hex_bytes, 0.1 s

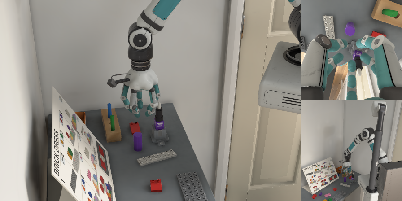R -32 762 1279, 0 100 0, 45 0 89, 39, tips 0 -27 146, 27 -9 146, 16 22 146, -16 22 146, -25 -8 146. Base. Camera 1669, 0 50 87, 100 0 0

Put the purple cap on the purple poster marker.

8147BE8A2800800800B848008008007EE8017FF800800800800800800800800800800800800
